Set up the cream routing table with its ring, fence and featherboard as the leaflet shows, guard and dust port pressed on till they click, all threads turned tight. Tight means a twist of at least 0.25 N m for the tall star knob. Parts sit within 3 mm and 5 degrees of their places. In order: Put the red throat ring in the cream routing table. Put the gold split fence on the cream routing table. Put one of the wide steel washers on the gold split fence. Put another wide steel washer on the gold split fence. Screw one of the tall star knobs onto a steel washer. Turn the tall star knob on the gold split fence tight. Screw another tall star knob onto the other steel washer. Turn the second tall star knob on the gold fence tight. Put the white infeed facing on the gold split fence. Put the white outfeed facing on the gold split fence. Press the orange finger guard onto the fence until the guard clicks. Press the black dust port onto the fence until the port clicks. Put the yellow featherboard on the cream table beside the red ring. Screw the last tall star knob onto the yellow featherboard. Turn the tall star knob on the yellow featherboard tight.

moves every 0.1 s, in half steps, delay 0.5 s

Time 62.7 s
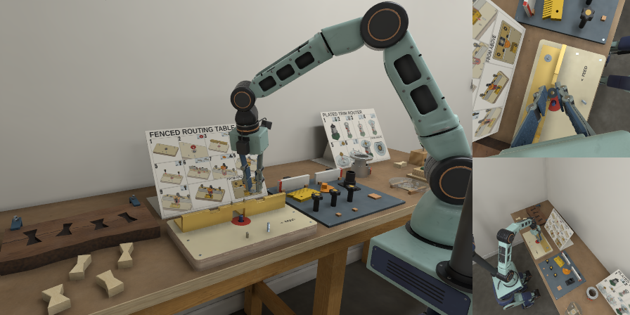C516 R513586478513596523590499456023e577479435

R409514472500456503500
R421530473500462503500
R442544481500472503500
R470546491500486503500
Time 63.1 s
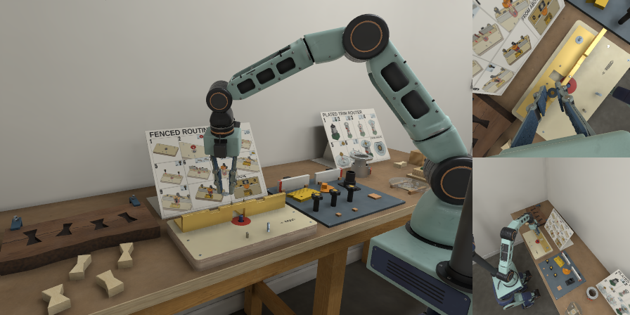C516 R491586472504596526599498489023e567486435

R488542496499494502500
R500524500
R502508501
hold
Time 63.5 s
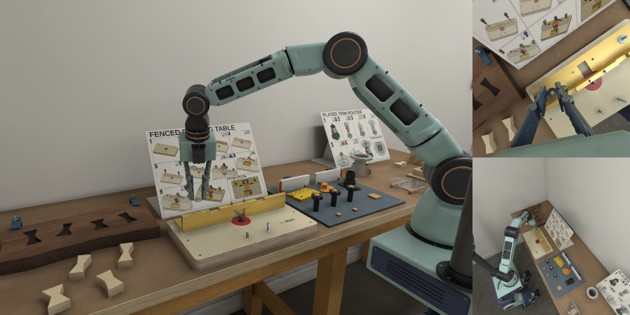C516 R472589466496596526598498521023e557495437

hold
R498504503502500501500
R498506506
R499508504
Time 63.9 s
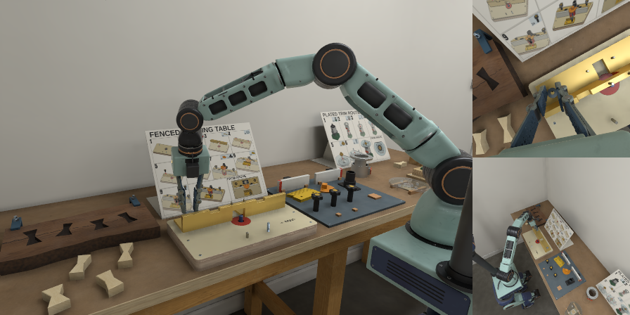C516 R468598465494597525596499528023e554500437

R499508502
R499514502
R500518500
R500520500
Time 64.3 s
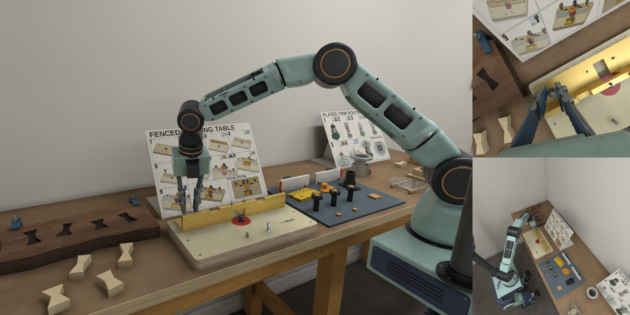C516 R467598465493596526596500528023e554500437

R500518500
R500512500
hold
hold
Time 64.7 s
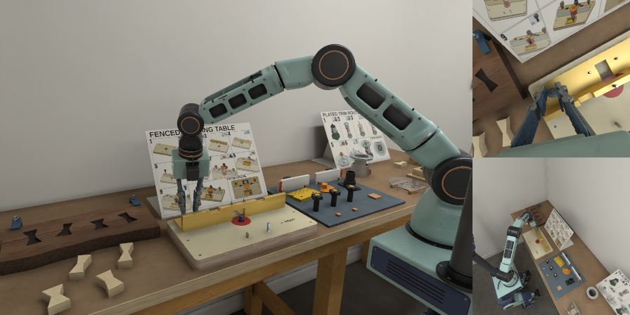C516 R467600466493596526596499528023e553501438

R500500500502500501509
hold
hold
hold
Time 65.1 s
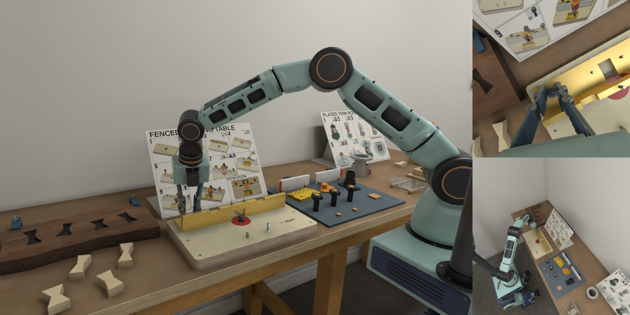C516 R467604466493596526596499528023e552502438

hold
hold
R500482500
R502460501
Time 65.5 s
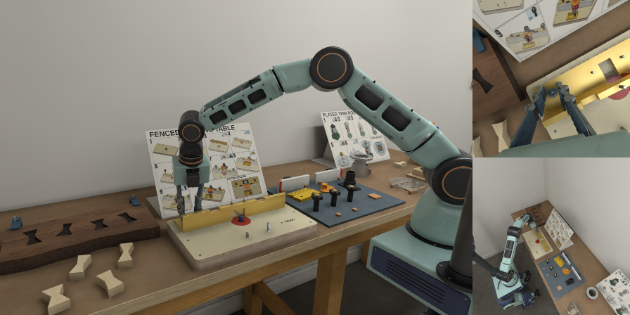C516 R467604466492596527596500528032e552502437

R512440504497500500500
R526432508
R551442519496504499500e548452502
R576456527494506498518
R595476535492508497500
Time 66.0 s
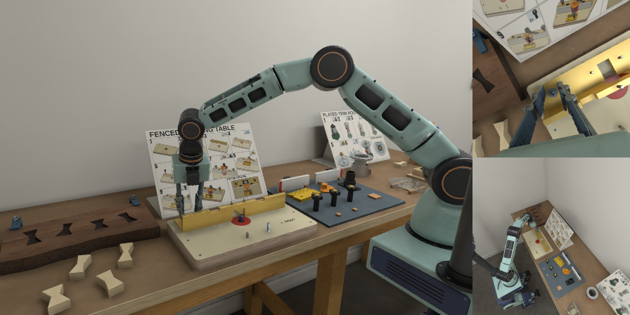C516 R467601466492596527596500528032e553501437

R602492536491508496500
R604500537491508496500
R604498537492508497500
R602500536492508497500
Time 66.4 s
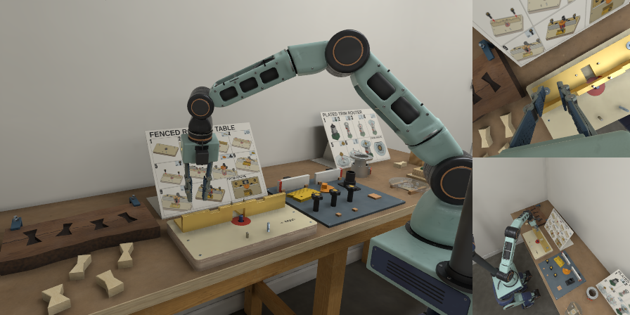C516 R478587469493597524597501526033e564489438

R604500537491510496500
R605500538491510496500
R607500539492508497500
R604500537492508497500
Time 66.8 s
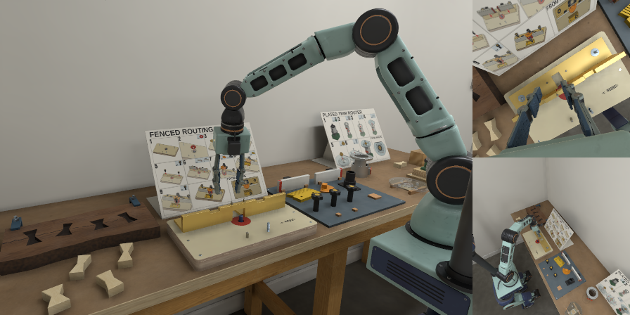C516 R498586476495598519598501521050e576482440

R604500537492508497500
R604500537492508497500
R602498536491508499500
R603500538491508499500
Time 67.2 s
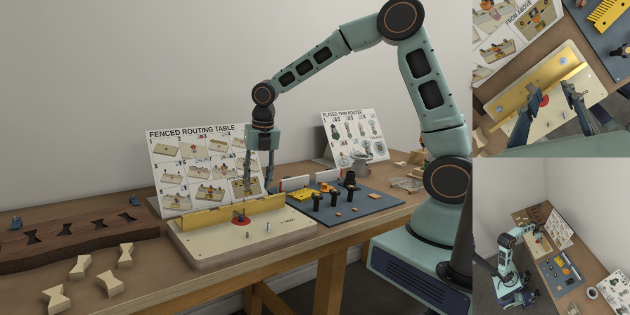C516 R521586483497599513599501515050e590475440

R601504537492508497500
R593514534492508497500
R581522528494506498500
R555530519497504498500
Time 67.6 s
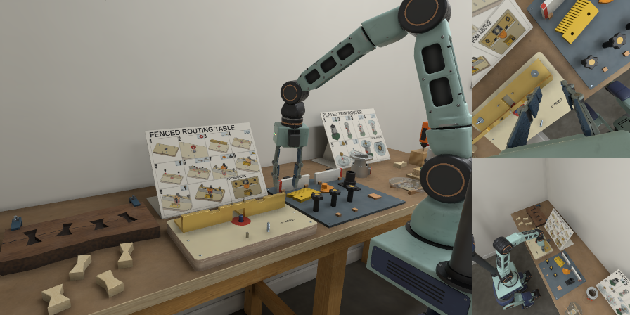C516 R544586490498600507600501509050e602471438

R523532509
R506522502
hold
R500500500500500500500
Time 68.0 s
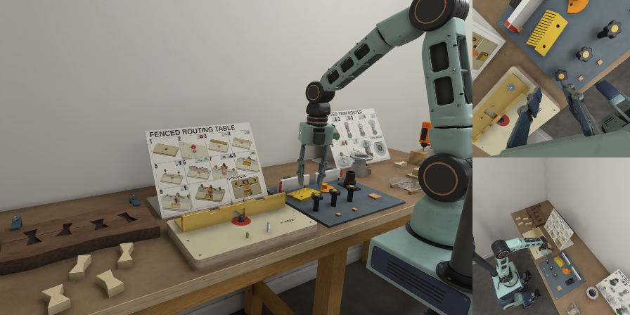C516 R568589498499600500600501502050e609469438

hold
hold
R500512503
R501526506501502498500
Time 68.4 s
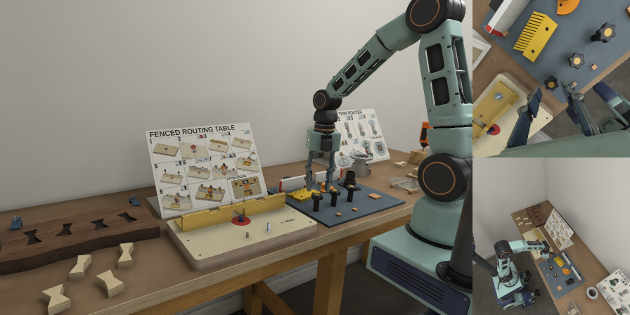C516 R571594499500600500600500502050e609470441

R502534504
R500532500
R500520500
R500508500
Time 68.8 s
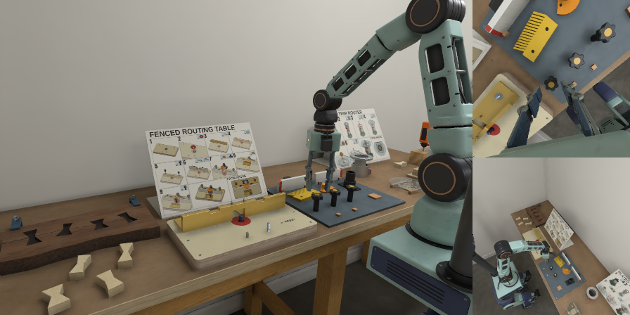C516 R571594499500600500600500502050e609470441

hold
hold
R500500500500500500460
R500500500500500500460
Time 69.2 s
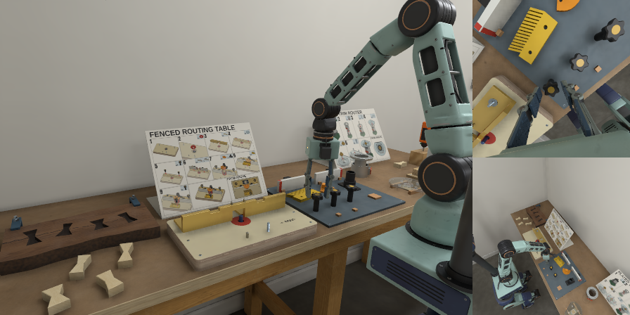C516 R571601500500600500600500501050e607472445

R500500500500500500460
R500500500500500500460
hold
hold
hold
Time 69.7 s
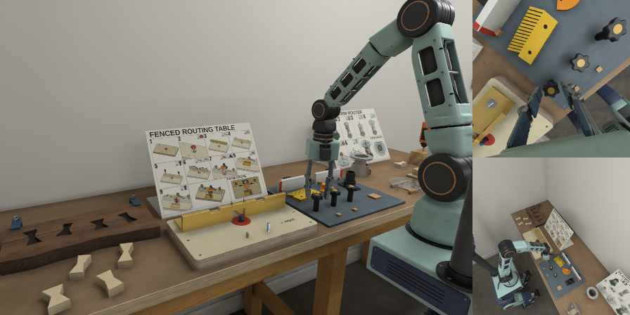C516 R571601500500600500600500501045e607472446

hold
R500480500
R498458499
R491430499500496500500
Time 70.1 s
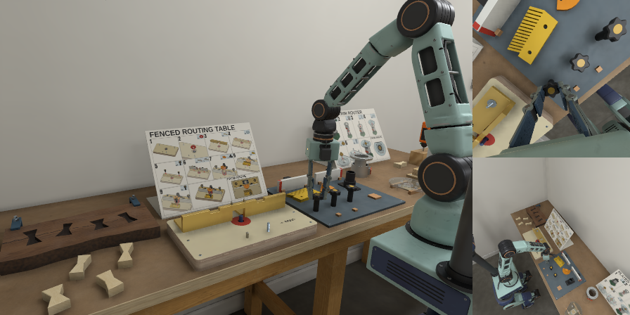C516 R571601500500600500600500501033e607472446

R480416501500490500500
R461418499498480499500
R441436497498470499500
R423456497500462500500
R419476497500460500500
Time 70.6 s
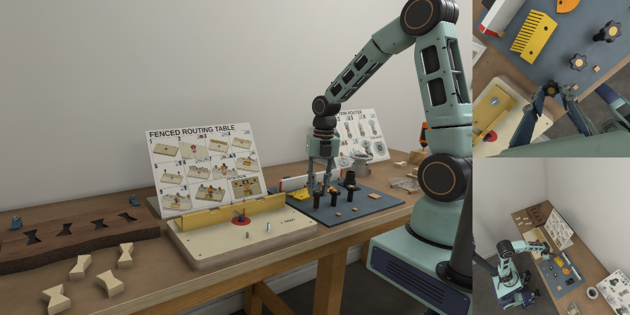C516 R571595499500600500600500501033e609470441

R418490498499458502500e463512525
R416498497499458502500
R417504495502460501500
R420508495502460501500
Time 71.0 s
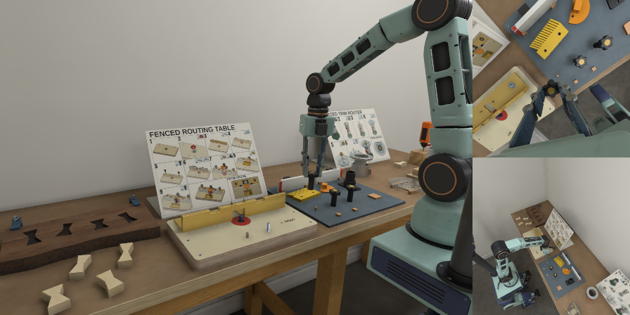C516 R563580500501600500599499515033e609469438

R431520497500464503500
R445534498499472502500
R467542499500484500500
R486540500502494501500
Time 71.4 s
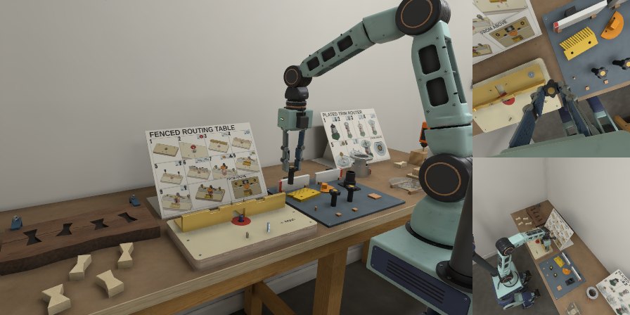C516 R545576500501600500589500545033e602472443

R497524500
hold
hold
hold
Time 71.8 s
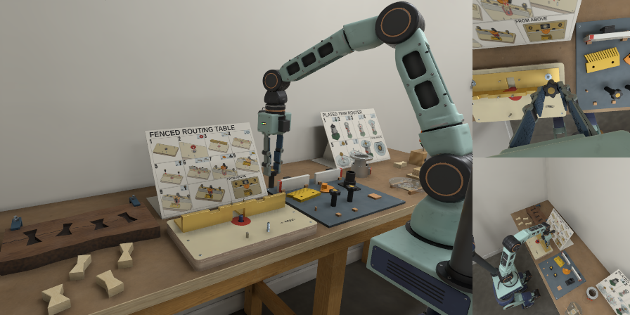C516 R530581499501600500575500567033e594477450

R501504498
R502508497500498500500
R503510495
R504510498498498499500
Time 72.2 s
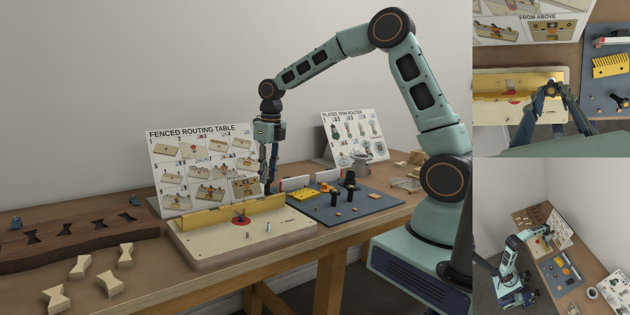C516 R528586499500600500573500569033e592479452

R503510500
R500514500
R500518500
R500518500
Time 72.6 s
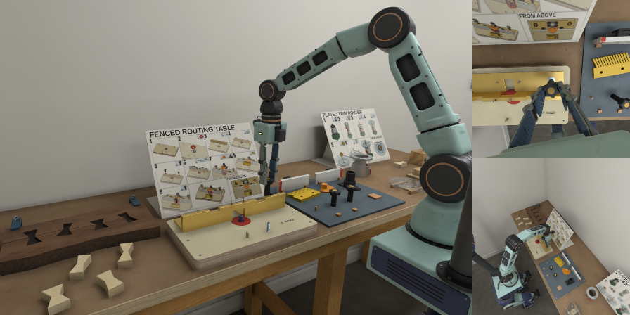C516 R528587499500600500572500569033e592478452

R500510500
hold
hold
R502506501500548500500
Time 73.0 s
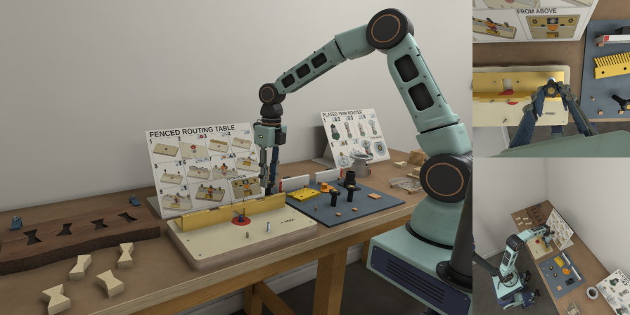C516 R529590499501600500572500570033e591479453

R502506501500594500500
R502506501501610498500
R502506501501612498500
R502506501501610498500
R502506501501614498500
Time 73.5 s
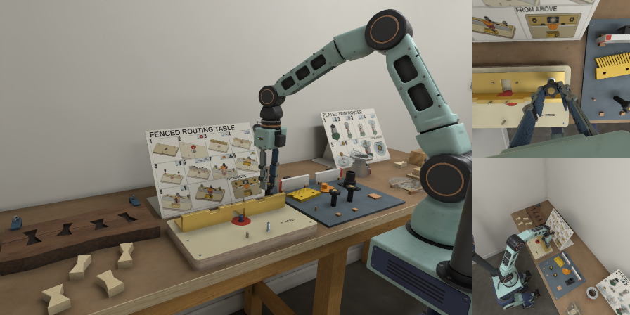C516 R529591499501600500572500570033e591480454

R502506501501614498500
R502506501500612497500e478502479
R502506501500612497500
R502504501500614497500
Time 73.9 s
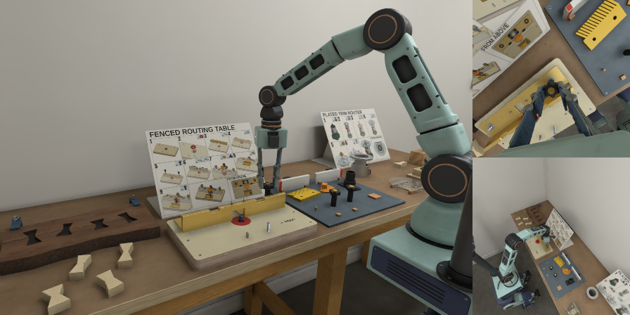C516 R529591498500600500600500502033e588479451

R502504501498612499500
R500504503498614499500
R500504503498612499500
R500504503498614499500
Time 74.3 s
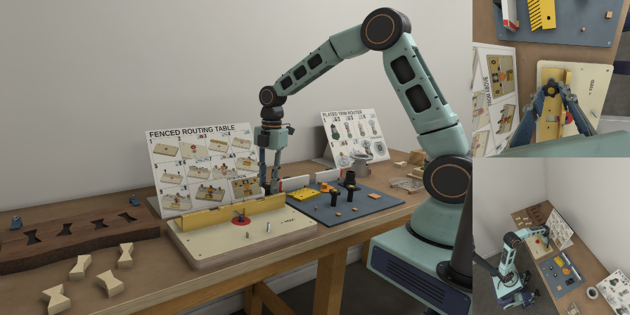C516 R529592498500600500569500427033e585479447

R500504503498614499500
R500504503498610499500e477508481
R500504503498612499500
R500504503498614499500
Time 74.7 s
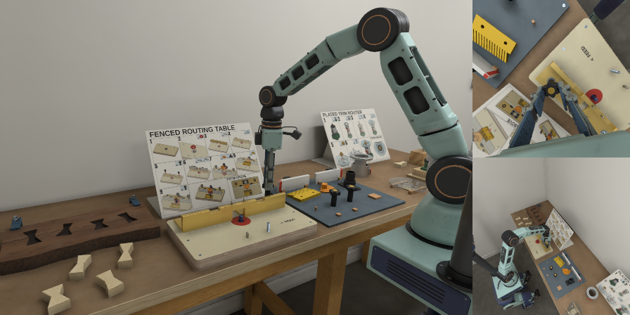C516 R529592498500600500492500400033e582479443

R500504503499614502500
R500504503499612502500
R500502503500614500500
R502502504500612500500e475512477
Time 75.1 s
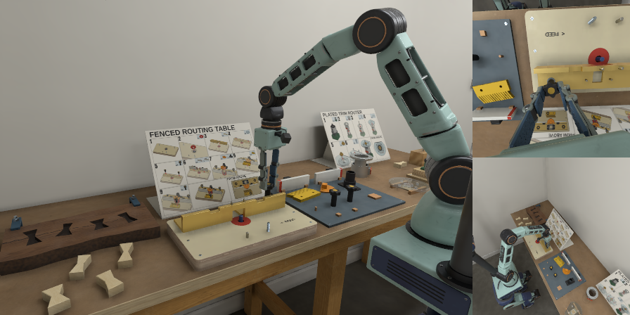C516 R529592498500600500421501439033e578480439

R502502504500612500500
R502502504500614500500
R502502504502612501500
R502502504502612501500
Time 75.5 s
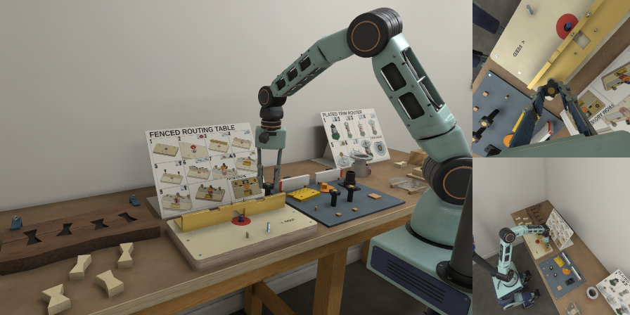C516 R529592498501600500405501530033e572482434

R502502504502612501500e470520474
R501502506502614501500
R501502506502612501500
R501500506502604501500
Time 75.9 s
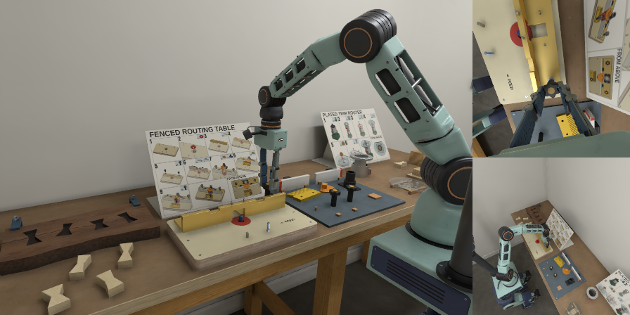C516 R529592498501600499449501586033e568484430

R501500506503566500500
R501498506503524500515
hold
R499498502500502500500
